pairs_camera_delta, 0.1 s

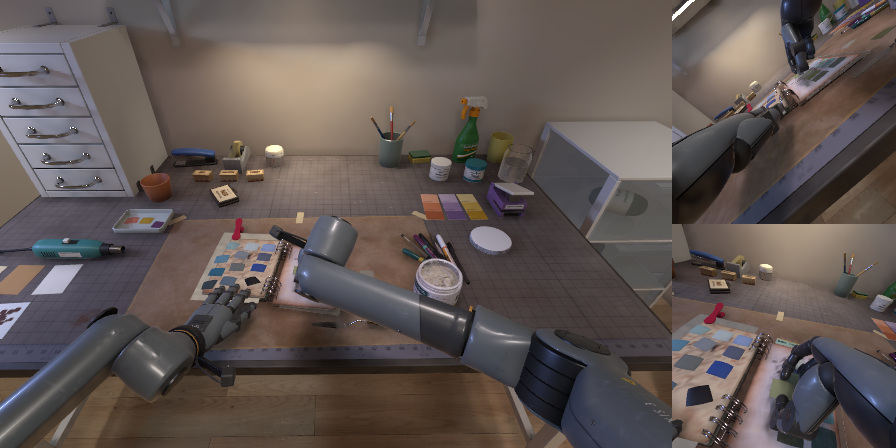R -75 103 756, -40 71 57, 24 -53 82, 10, tips 18 27 108, 25 63 109, 6 44 68, -13 41 61. L -209 228 673, 2 62 78, -10 78 -62, 28, tips 58 -103 74, 33 -142 97, 6 -153 101, -22 -144 97. Camera 573, 0 -79 -61

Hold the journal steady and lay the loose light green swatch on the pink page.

R: position x=-18 y=+6 z=+7 rotation rx=+0.5 ry=-0.7 rz=+0.1 grip=-10 thumb thumb_x=+0 thumb_y=+5 thumb_z=-2 index index_x=+0 index_y=-4 index_z=-1 middle middle_x=+0 middle_y=+0 middle_z=-1 ring ring_x=+0 ring_y=+0 ring_z=-2 | L: position x=+0 y=+3 z=+1 rotation rx=-0.8 ry=-0.1 rz=+0.0 grip=-2 thumb thumb_x=+0 thumb_y=+0 thumb_z=+0 index index_x=+0 index_y=-1 index_z=-1 middle middle_x=+0 middle_y=+5 middle_z=+5 ring ring_x=+0 ring_y=+0 ring_z=+0
